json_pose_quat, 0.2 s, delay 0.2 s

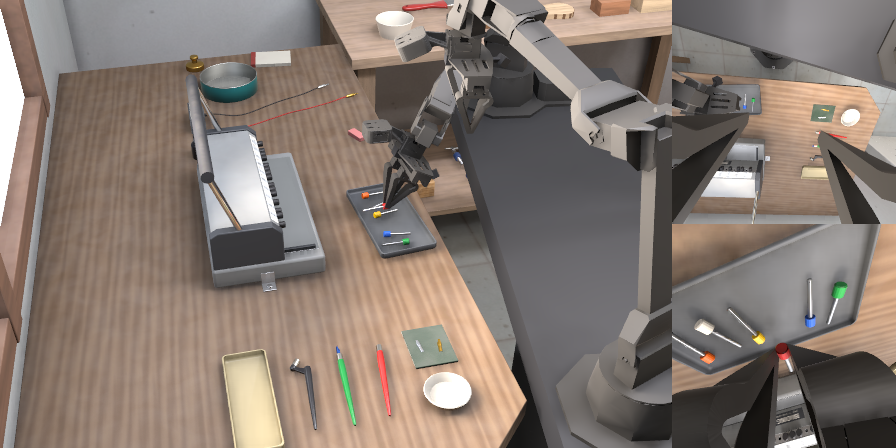R 369 -31 859, 46 17 -87, -20 98 8, 10. L 267 119 1121, 2 3 -100, 0 100 3, 66. Camera 500 1235 1753, -2 -80 -60, -100 4 -2
{"right": {"position": [0.369, -0.031, 0.859], "rotation": [0.242, -0.086, 0.964, 0.064], "gripper": 0.010}, "left": {"position": [0.267, 0.119, 1.121], "rotation": [0.010, 0.000, 1.000, 0.017], "gripper": 0.066}}

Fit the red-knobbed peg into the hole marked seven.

{"right": {"position": [0.443, -0.025, 0.892], "rotation": [0.250, -0.063, 0.958, 0.126], "gripper": 0.000}, "left": {"position": [0.267, 0.120, 1.121]}}
